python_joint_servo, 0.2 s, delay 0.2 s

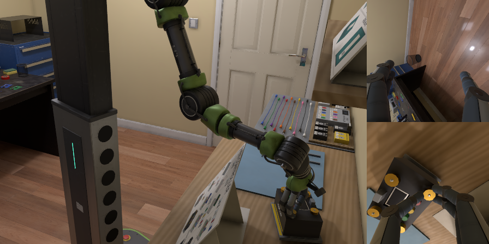R joints 92 20 68 39 -83 96, 126 -738 949, -1 1 -100, -98 20 1, 14, tips 0 -15 145, 12 16 146, -12 16 146. L joints 81 -1 88 0 -83 -46, 216 647 918, 54 41 -74, -62 -40 -67, 126, tips 0 75 145, 12 -74 147, -12 -74 147. Torso joints 822. Base. Camera -751 -1027 1620, 69 59 -41, 66 -75 3
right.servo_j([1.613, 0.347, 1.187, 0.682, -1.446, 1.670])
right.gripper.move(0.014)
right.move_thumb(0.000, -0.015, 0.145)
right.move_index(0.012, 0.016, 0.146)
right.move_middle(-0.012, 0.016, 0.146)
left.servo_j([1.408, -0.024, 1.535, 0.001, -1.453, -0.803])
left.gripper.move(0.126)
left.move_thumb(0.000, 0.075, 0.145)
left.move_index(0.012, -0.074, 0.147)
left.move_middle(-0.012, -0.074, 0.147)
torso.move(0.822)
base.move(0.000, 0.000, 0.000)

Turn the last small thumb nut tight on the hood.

right.servo_j([1.587, 0.245, 1.331, 0.570, -1.151, 2.135])
right.gripper.move(0.000)
right.move_thumb(0.000, -0.007, 0.142)
right.move_index(0.012, 0.010, 0.144)
right.move_middle(-0.012, 0.009, 0.144)
